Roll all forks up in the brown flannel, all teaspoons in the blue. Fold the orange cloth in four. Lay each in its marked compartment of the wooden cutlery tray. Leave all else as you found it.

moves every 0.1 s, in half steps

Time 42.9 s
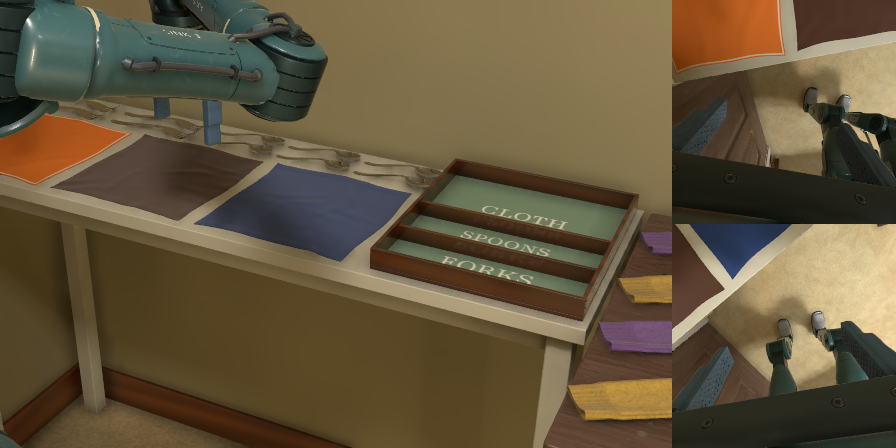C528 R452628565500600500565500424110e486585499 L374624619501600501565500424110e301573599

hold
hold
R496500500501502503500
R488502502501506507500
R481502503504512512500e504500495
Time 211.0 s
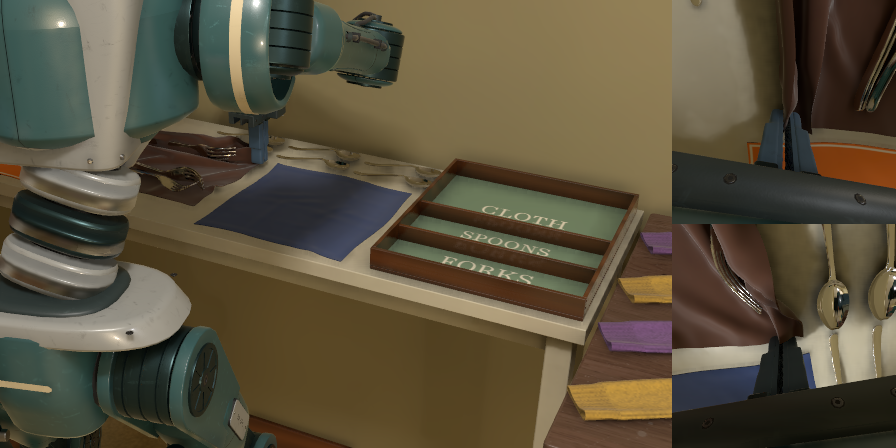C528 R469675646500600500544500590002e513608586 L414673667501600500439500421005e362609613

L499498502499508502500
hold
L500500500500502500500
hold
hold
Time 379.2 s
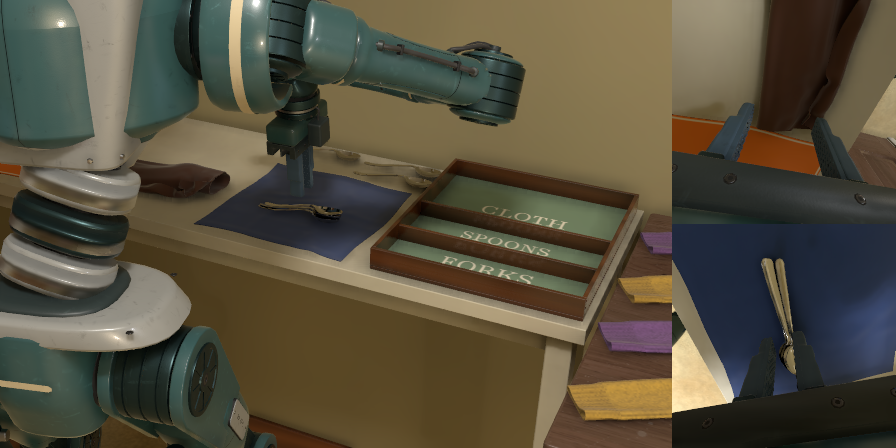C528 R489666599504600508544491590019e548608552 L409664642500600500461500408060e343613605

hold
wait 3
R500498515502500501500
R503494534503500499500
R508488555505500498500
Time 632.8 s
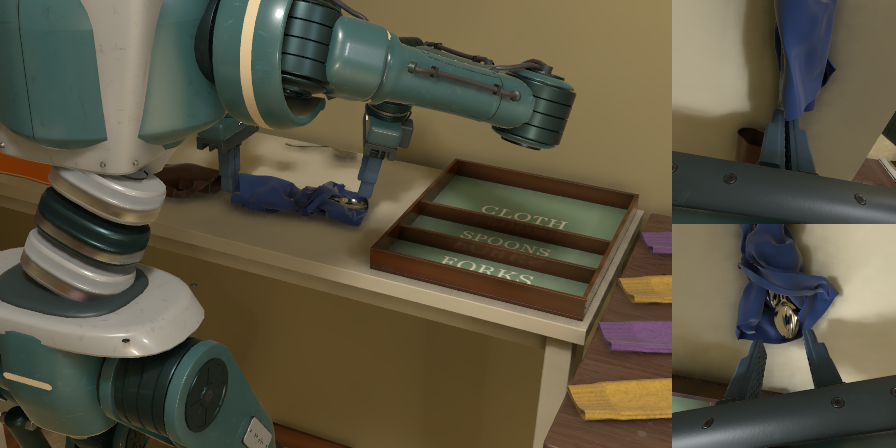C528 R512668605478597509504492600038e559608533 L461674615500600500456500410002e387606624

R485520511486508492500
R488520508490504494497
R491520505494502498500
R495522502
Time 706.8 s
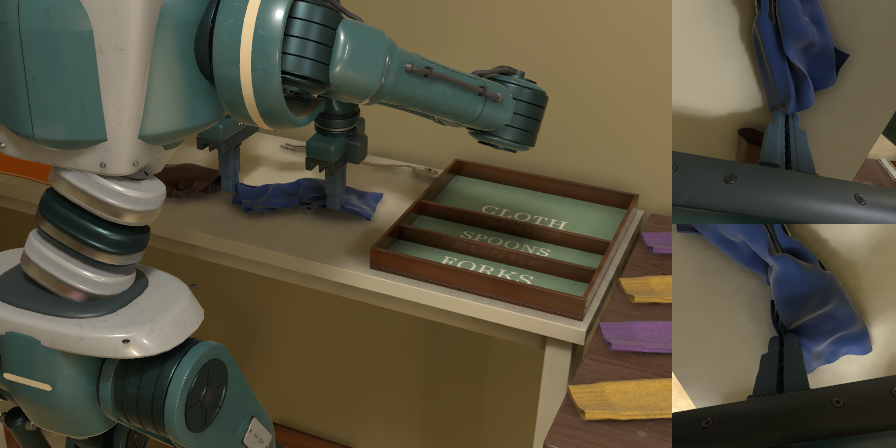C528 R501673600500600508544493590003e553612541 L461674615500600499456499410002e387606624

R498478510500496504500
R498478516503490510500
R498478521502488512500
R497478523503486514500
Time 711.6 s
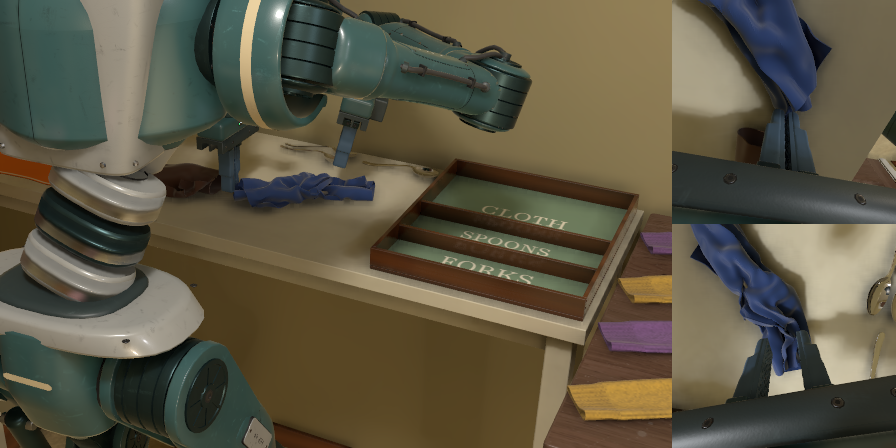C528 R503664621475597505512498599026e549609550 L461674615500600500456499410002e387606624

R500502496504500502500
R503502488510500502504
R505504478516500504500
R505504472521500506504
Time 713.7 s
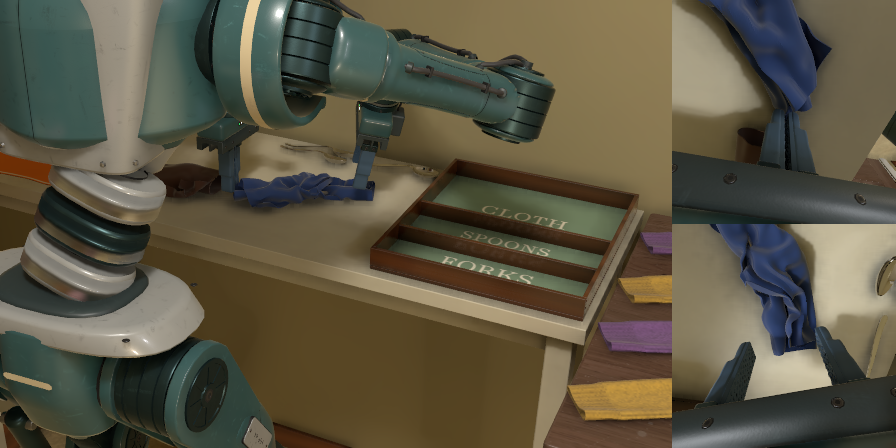C528 R511667617480597515502485599062e555609541 L461674615500600500456500410002e387606624

R511514509488494487500
R504520506491496490500
R500526504491498490500
R499530502493500491500
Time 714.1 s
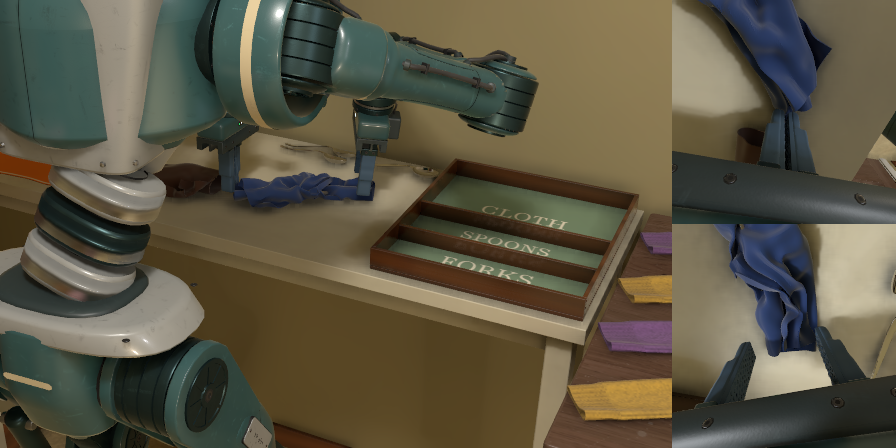C528 R512673618490599506498493600062e551609547 L461674615500600500456500410002e387606624

R499528502494500493500
R500524500496498494500
R499516502497498497500
R499508502
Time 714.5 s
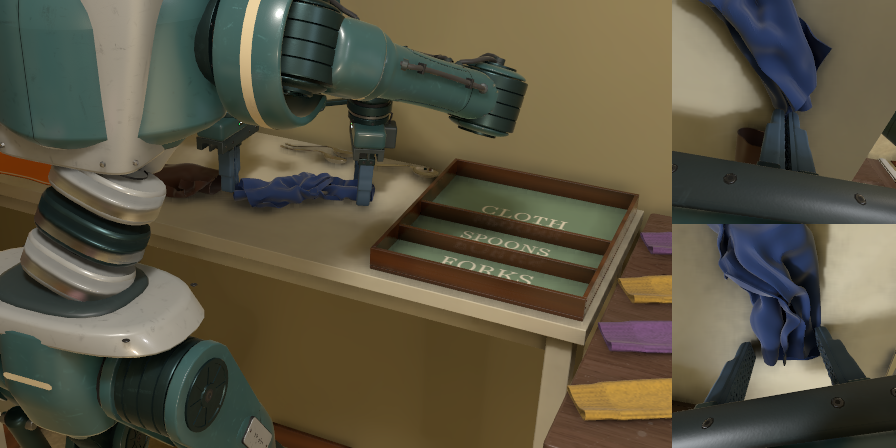C528 R512677619493600503497496600062e548611550 L461674615500600500456500410002e387606624

hold
hold
R500500500500500500497
hold
hold
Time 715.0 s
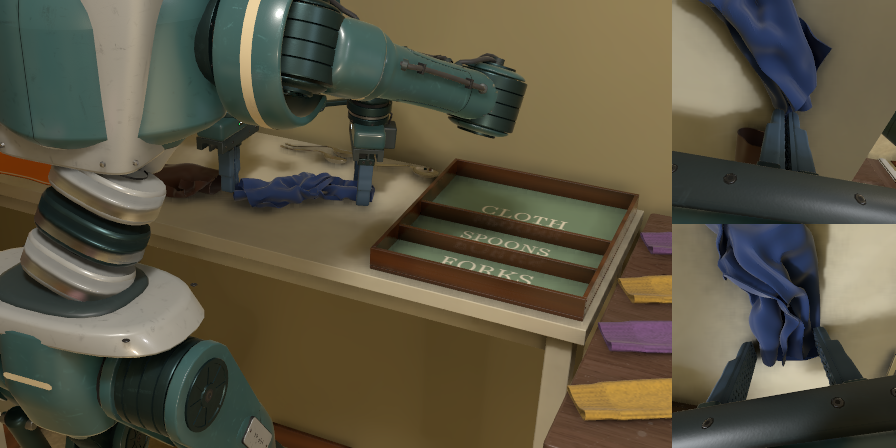C528 R512677619493600503497497600059e548611550 L461674615500600500456499410002e387606624

R500500500500500500497
hold
R500500500500500500497
hold
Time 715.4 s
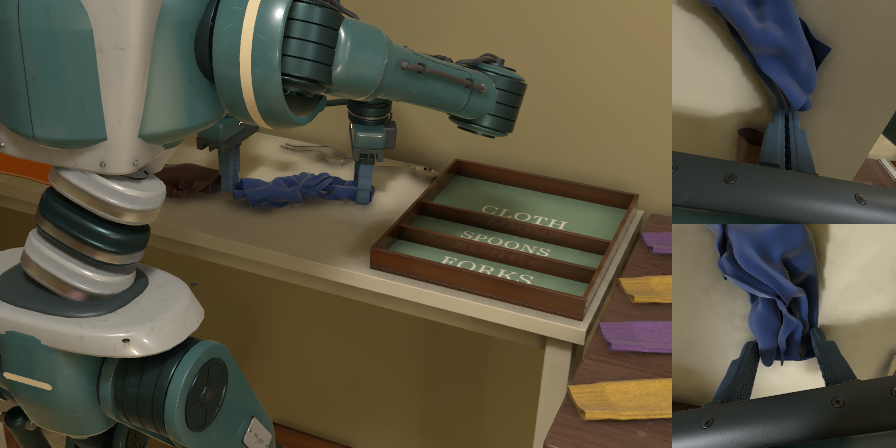C528 R512677619493600503497496600053e548611550 L461674615500600500456499410002e387606624

R500500500500500500497
hold
R500500500500500500497
hold
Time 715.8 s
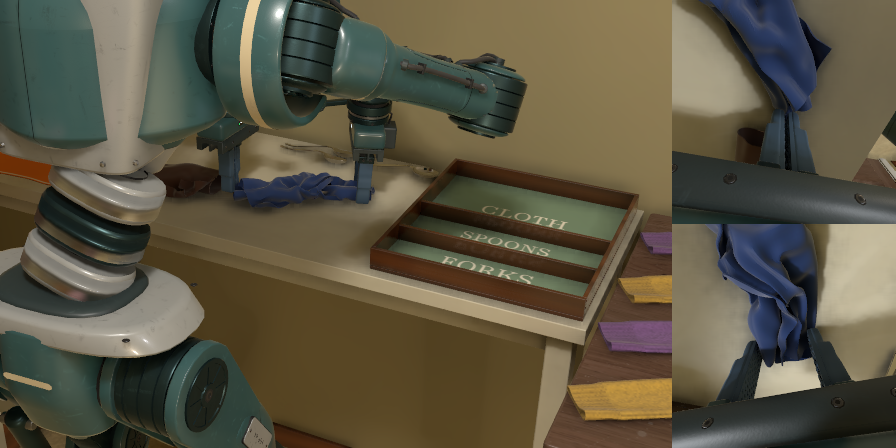C528 R512677619493600503497496600047e548611550 L461674615500600500456499410002e387606624

R500500500498500499497
hold
R500502500500500500497
hold
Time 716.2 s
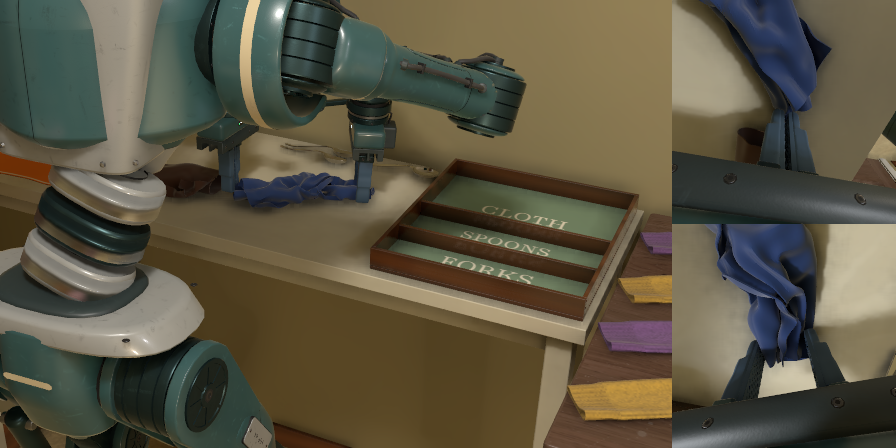C528 R512677619493600503497497600041e548611550 L461674615500600500456500410002e387606624

R501500498500500500497
hold
R500500500500500500497
hold
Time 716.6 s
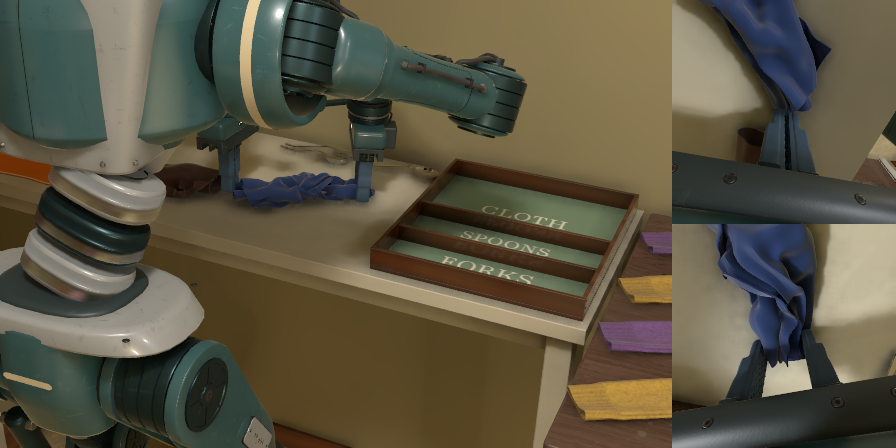C528 R512677619493600503497497600035e548611550 L461674615500600500456500410002e387606624

R500502500500500500497
hold
R498500499500500500497
hold
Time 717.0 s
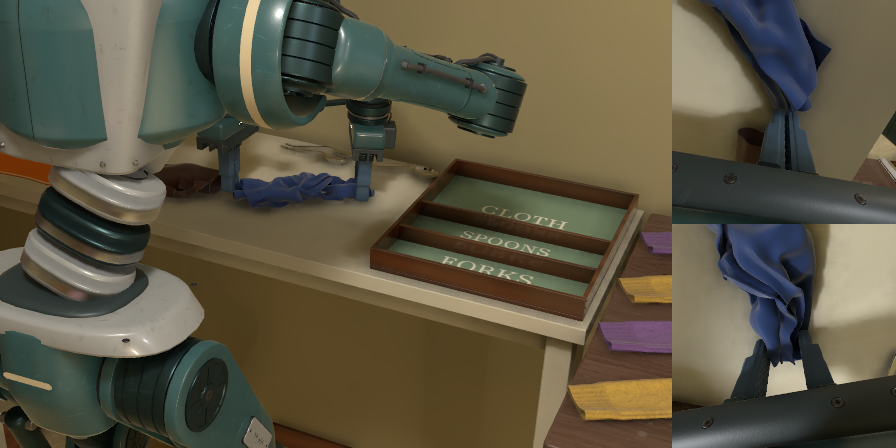C528 R512677619493600503497497600029e548611550 L461674615500600500456500410002e387606624

R500502500500500500497
hold
R500500500500500500497
hold
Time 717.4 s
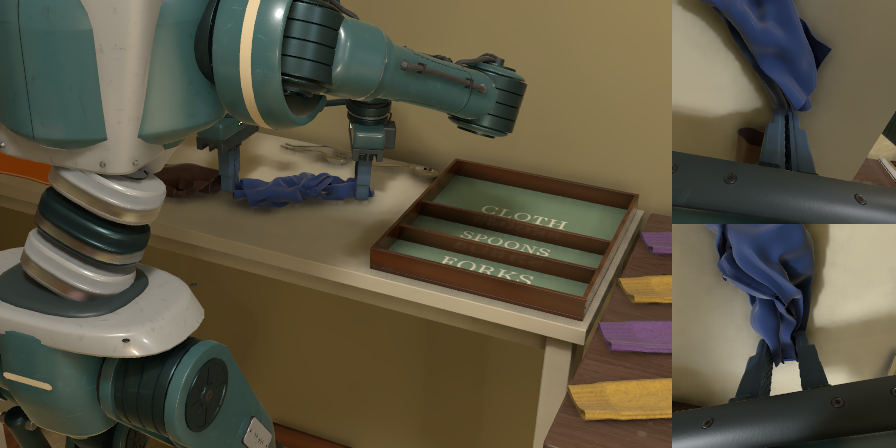C528 R512677619493600503497496600023e548611550 L461674615500600500456500410002e387606624

R500500500500500500497
hold
R500502500500500500497
hold
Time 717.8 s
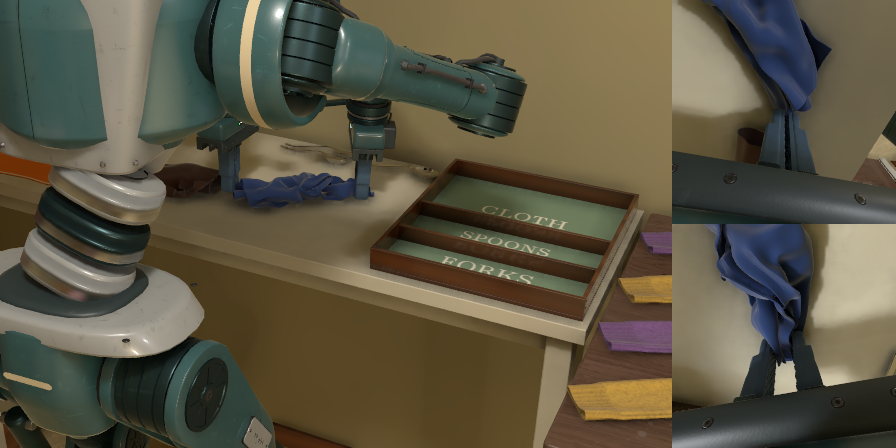C528 R512677619493600503497496600018e548611550 L461674615500600500456500410002e387606624

R500502500500500500497
hold
R500500500498500499497
hold
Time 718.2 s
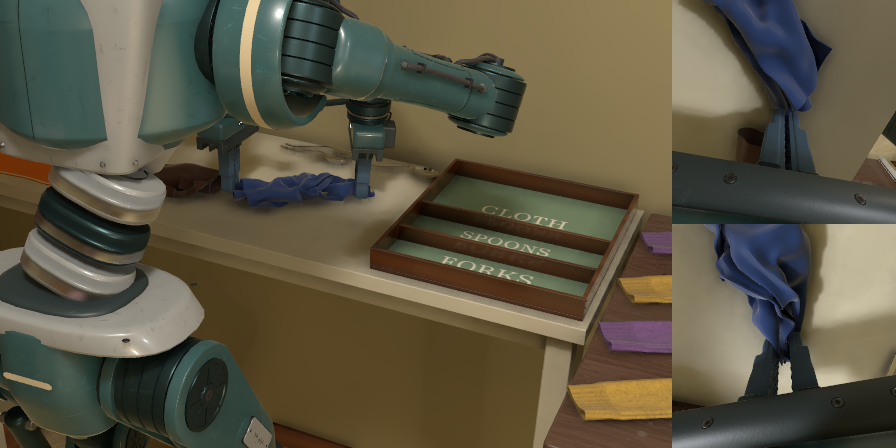C528 R512677619494600503497497600012e548611550 L461674615500600500456500410002e387606624

R500502500500500500497
hold
R501502498500500500497
hold
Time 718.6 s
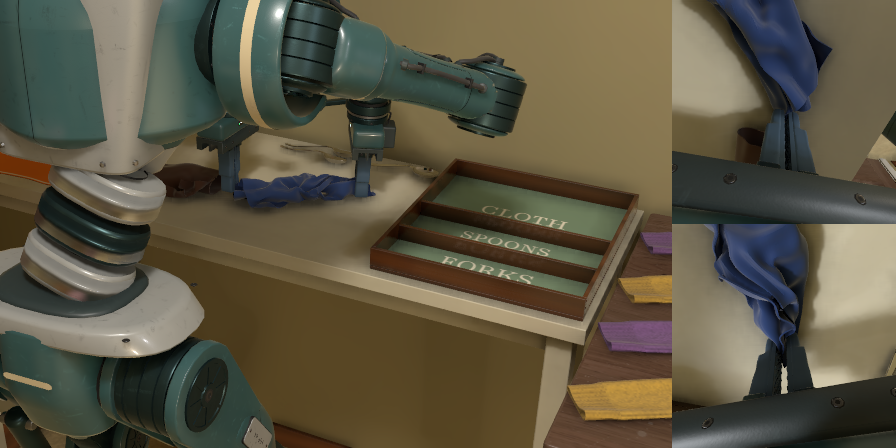C528 R512677619494600503497496600007e548611550 L461674615500600500456500410002e387606624

hold
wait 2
R499496502499498502500
R498488506501496503500
R495480511501494503500
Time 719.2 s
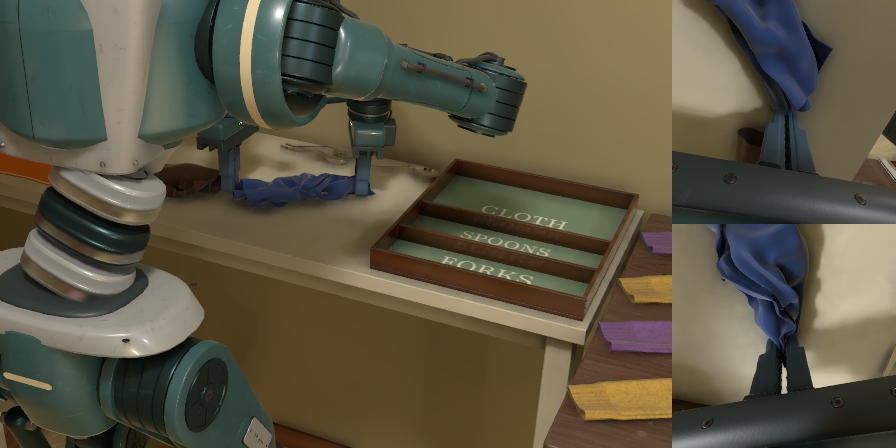C528 R511676619493600504495496600006e548611550 L461674615500600500456499410002e387606624

R495476513503492503500
R492480514503490503500
R491486516503490503500
R490490520503486503500
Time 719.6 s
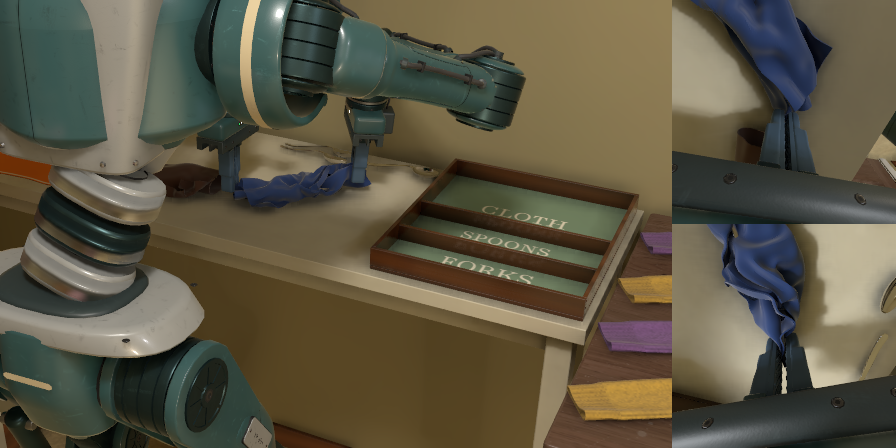C528 R510672622490599505489494599006e547609552 L461674615500600500456500410002e387606624

R489494521503482503500
R485496522505478504500
R482496523507478505500
R482496523507478505500
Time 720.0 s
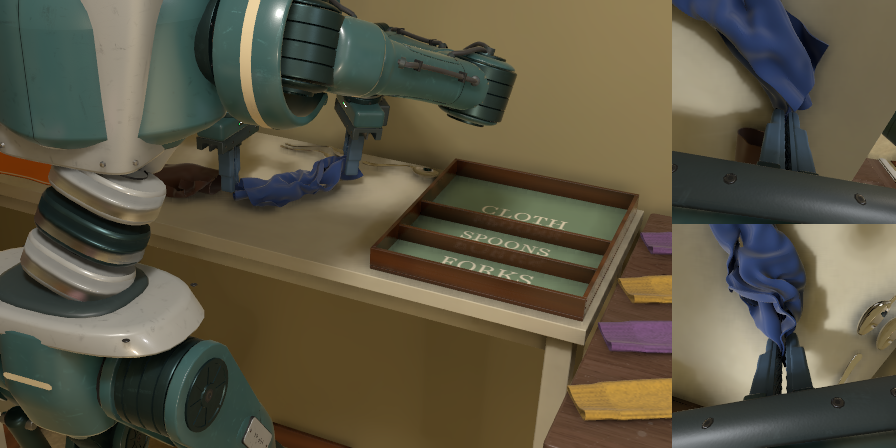C528 R506670627486599507474490596006e545609555 L461674615500600500456500410002e387606624

R481498520506476502500
R477500519506476502500
R473502519507476503500
R471504518508474506500
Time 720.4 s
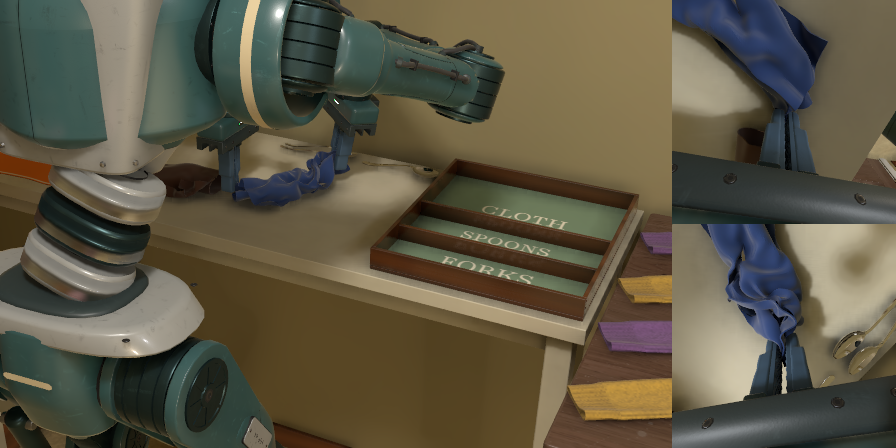C528 R501670631482598508457485589006e542610558 L461674615500600500456499410002e387606624

R471504518508476506500
R477504514507482503500
R483504510506486502500
hold
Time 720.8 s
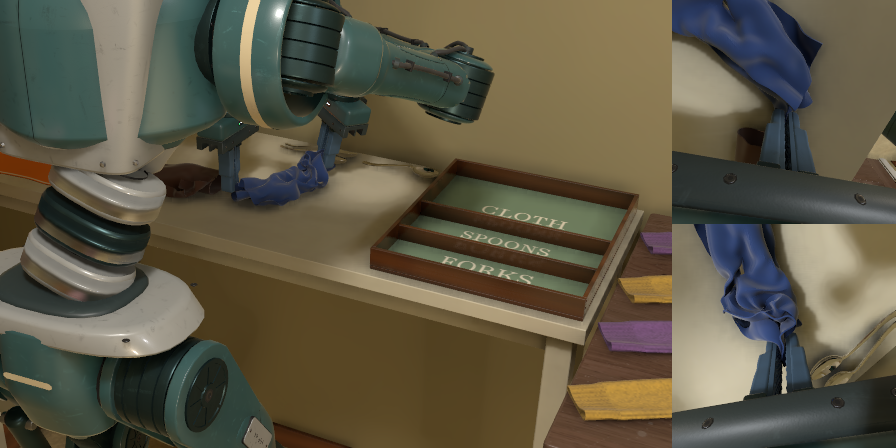C528 R496671635478597511445479580006e539611560 L461674615500600500456499410002e387606624

hold
hold
hold
R497502501500498500500
R493506501499496497500
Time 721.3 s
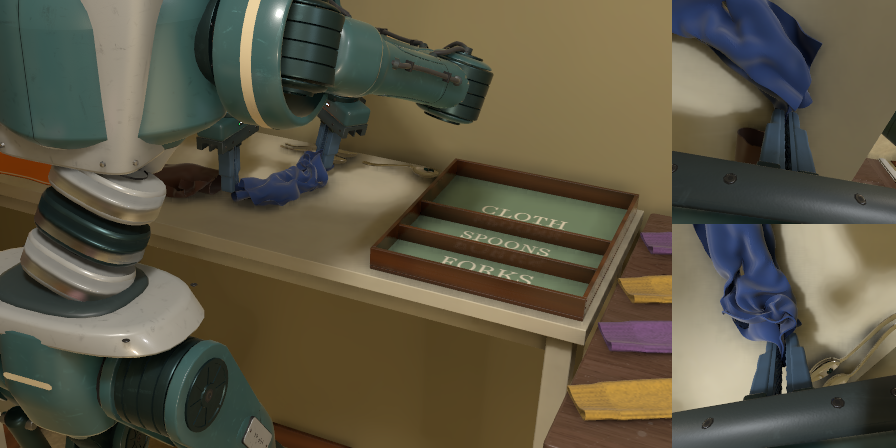C528 R496671635478597511444478580006e539611560 L461674615500600499456499410002e387606624

R490512503499496497500
R490514504499494497500
R488516504500494496500
R488516504502494496500
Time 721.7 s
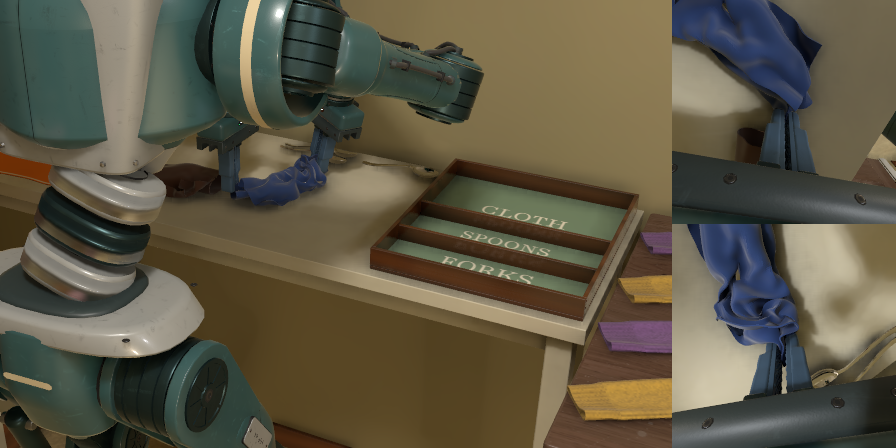C528 R494674636480598509440480578006e536612563 L461674615500600499456499410002e387606624

R490514504501496498500
R491512501e494496508
R494510500498498499500e496498505
Re497502501
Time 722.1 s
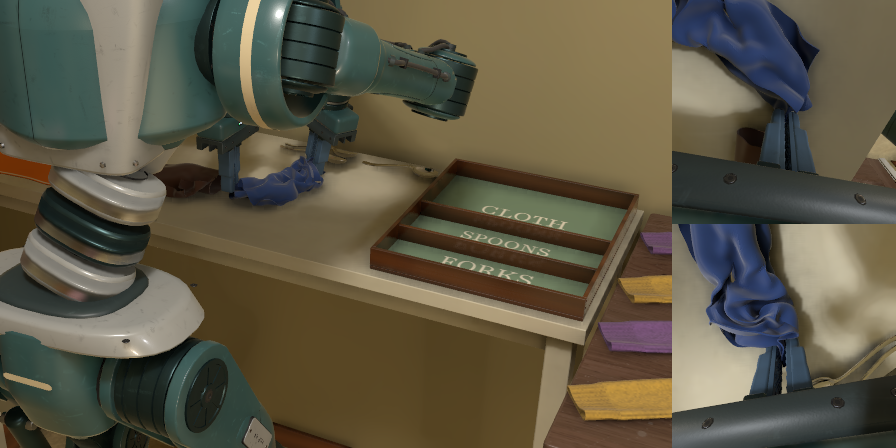C528 R492676636481598509438481576006e534611564 L460674615500600499456499410002e387606624

hold
hold
hold
hold
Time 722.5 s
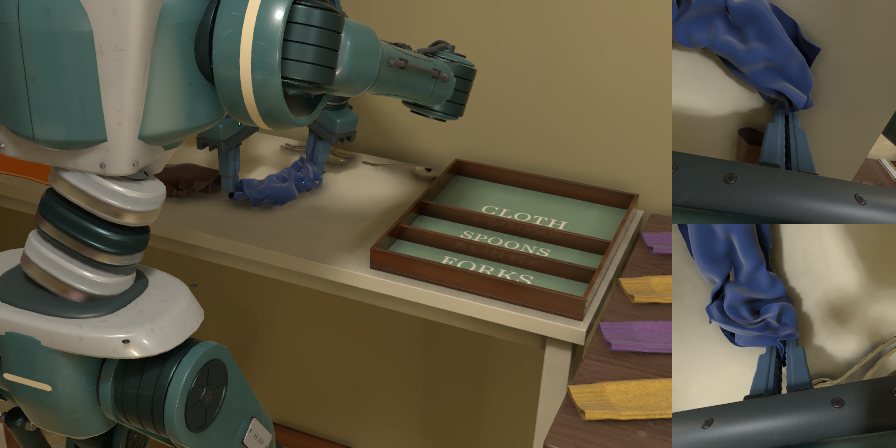C528 R492676636481598509438481576006e534611564 L461674615500600500456500410002e387606624

R499504497500500500505
R499502497500500500517
R500498500
R502492501500500500507
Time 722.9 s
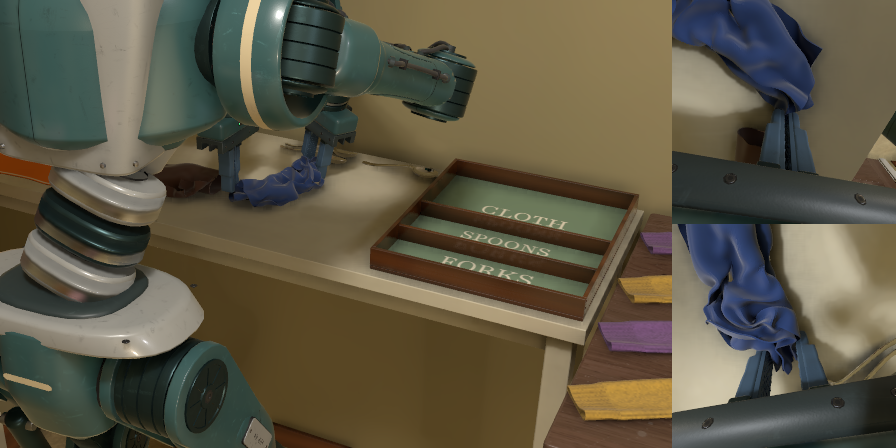C528 R492676636481598509438481576023e534612564 L460674615500600499456499410002e387606624

R502484501
R503476499501502503500
R504464500500506504500
R509456499500510504503
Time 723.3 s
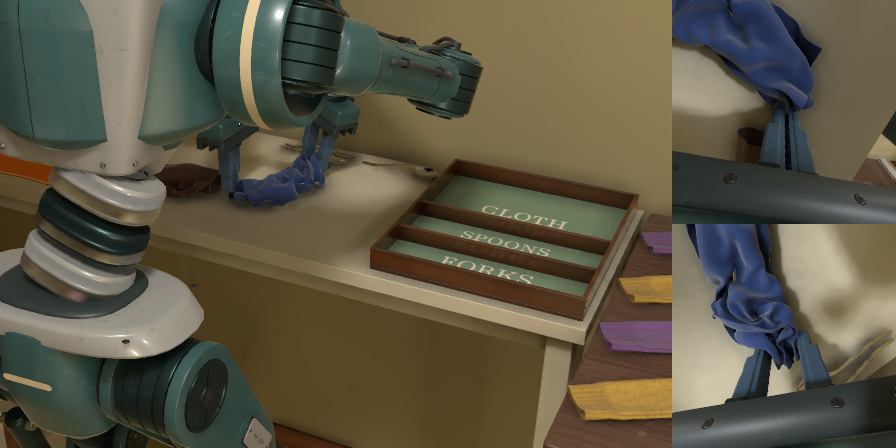C528 R493671636480597509440480577027e536610563 L461674615500600499456499410002e387606624

R507458499500508504500
R504470500499506502500
R502484501
hold
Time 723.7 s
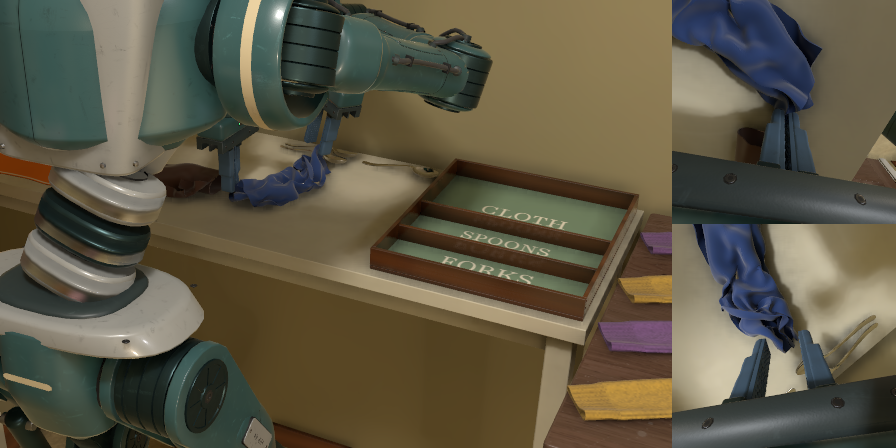C528 R494664636478597510444479580030e539607563 L461674615500600500456499410002e387606624

R500500500
hold
hold
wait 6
R504502491500504504500
